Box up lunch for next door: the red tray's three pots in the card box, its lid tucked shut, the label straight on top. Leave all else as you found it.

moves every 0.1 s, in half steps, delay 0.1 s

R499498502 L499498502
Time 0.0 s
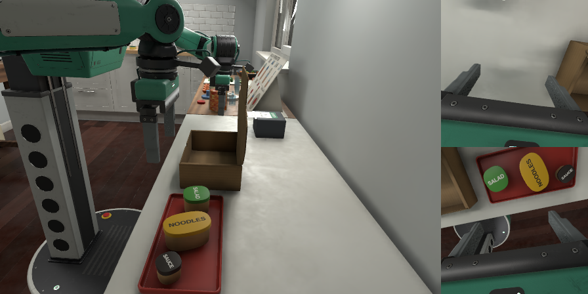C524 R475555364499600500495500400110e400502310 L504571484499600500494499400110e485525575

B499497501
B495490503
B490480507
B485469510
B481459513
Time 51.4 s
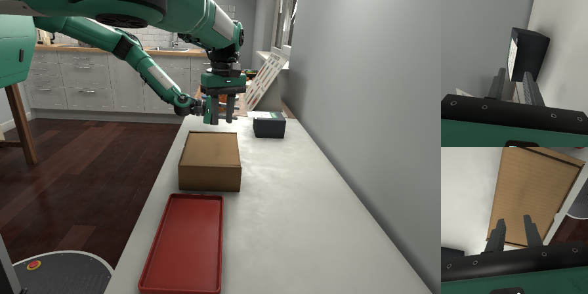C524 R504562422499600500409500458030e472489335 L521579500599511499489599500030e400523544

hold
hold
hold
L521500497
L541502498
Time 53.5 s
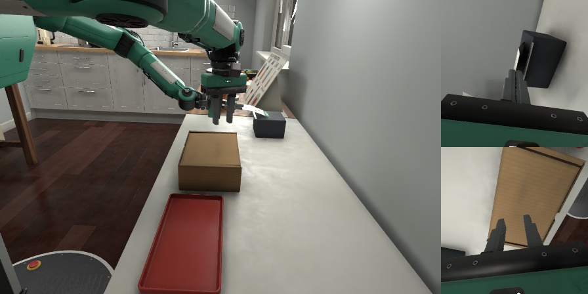C524 R504562422500600500409500458030e472489336 L525570499599511498489599500000e401519545

L455472405e513506490
L453478400e520512485
L453482400e527514481
L453484400e529522475
L453490400500498500500e534528469
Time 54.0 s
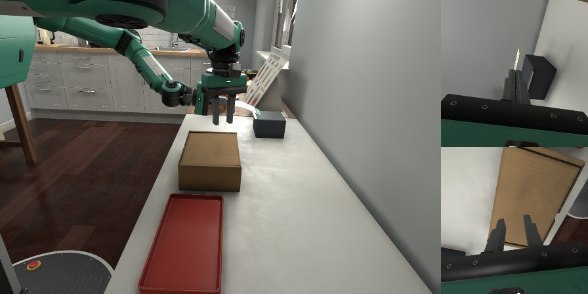C524 R504563421500600500409500458030e472489336 L513562477599511498489599500000e404519543

L452496399e538534461
L453500398e540538455
L454504399e541542451
L453510398e541548445
L453514400e539550438
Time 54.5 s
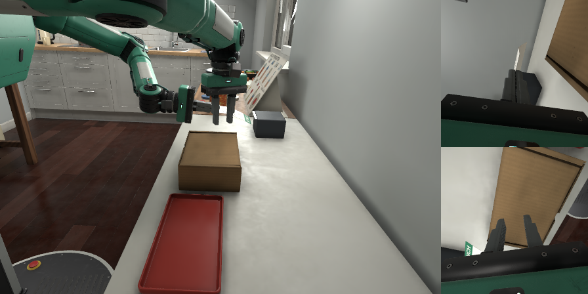C524 R504562421500600500409500458030e472489336 L501562451599511499489599500000e412527534

L453516400500500497500e537552432
L453518403e532554428
L455518407e528552427
L462514421e523542436
L476508451500500500500
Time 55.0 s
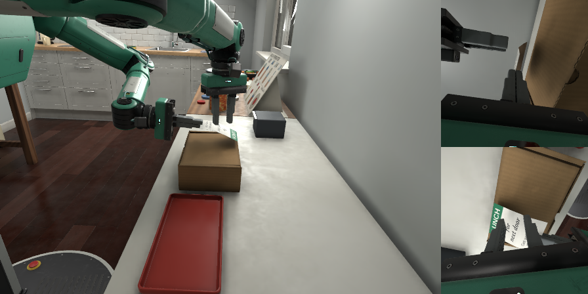C524 R504562421500600500409500458030e472489336 L489566426599510499490599500000e421541517

hold
L497498497
hold
R498504499 L498500499
R495532496 L498514499
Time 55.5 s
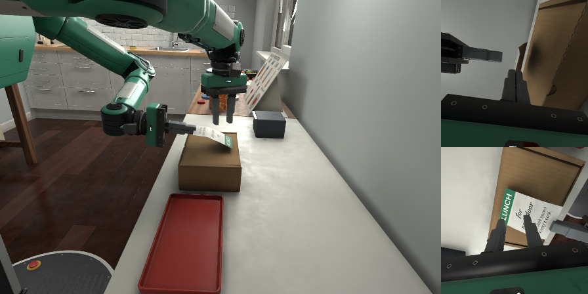C524 R504562421500600500409500458030e472489336 L486567420599510499490599500000e423544511

R494564495 L497530500
R493574496 L496536499
R496566499 L498530499
R498550499 L498518499
R497534497
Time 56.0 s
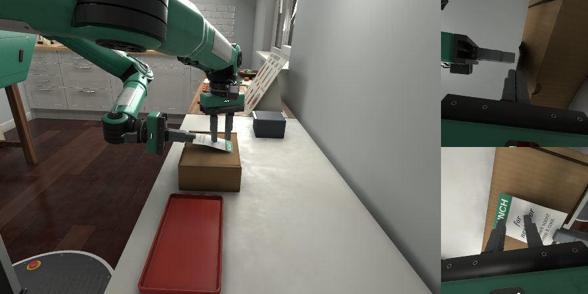C524 R504576421500600500409500458031e472496337 L486574420599510499490599500000e421547510

R497520497
L500494500500500497510
L498492499
L496492499
L480494499e500498503
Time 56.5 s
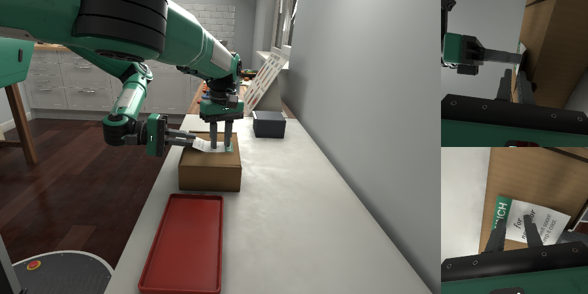C524 R503580421499600500409499458030e471499337 L486575420599511499489599500011e420547510

L460494501500500500519e494500508
L453488510
R500506497 L464478524
R500494497 L483460546
R496484499 L499448567
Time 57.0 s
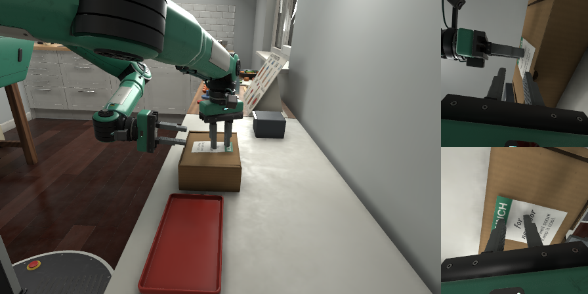C524 R503580421500600500409500458030e471498337 L479572423599510499490599500030e418547514

R474476499 L511452583e475440576
R448478500 L518466588e468438575
R437492497 L528480591e462440570
R443510496 L532490590e459446562
R466522497 L533498582e462454552
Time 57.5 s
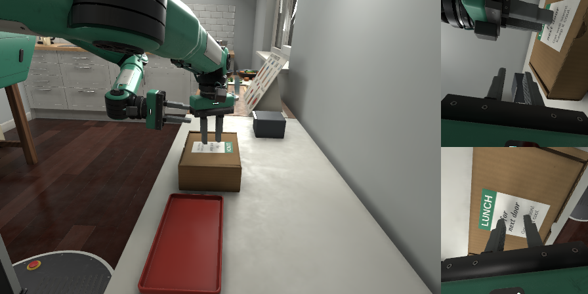C524 R495577421500600500409500458030e472496334 L482563444599510499490599500030e410533532

R486524498 L527498570
R497514497 L516500540
L504498514
R498506499
hold
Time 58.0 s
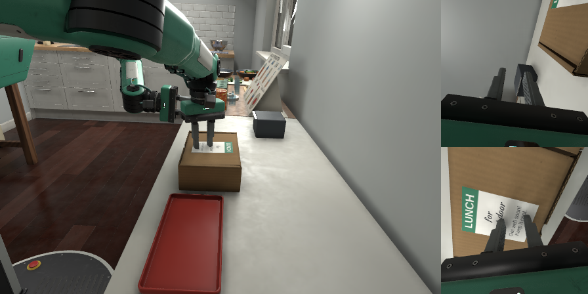C524 R491580421500600500409500458031e471498334 L488563458599510499490599499030e403525541

R497500497 L500496497
R498474496 L500484497
R495444491500500500529 L500470497
R487422468500500500500 L497460497
R478422442 L495462496
